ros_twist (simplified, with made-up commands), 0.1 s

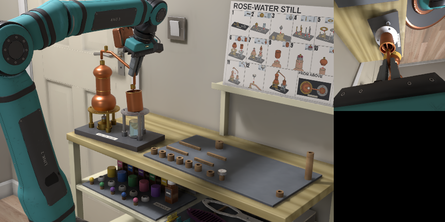R 422 182 250, -8 34 -94, -96 -27 -1, 8. Camera -443 -1133 598, 58 76 -29, 80 -61 0

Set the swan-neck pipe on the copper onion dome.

twist: {linear: {x: 0.004, y: -0.008, z: -0.029}, angular: {x: 0.00, y: 0.00, z: 0.00}}
gripper: {position: 0.000}
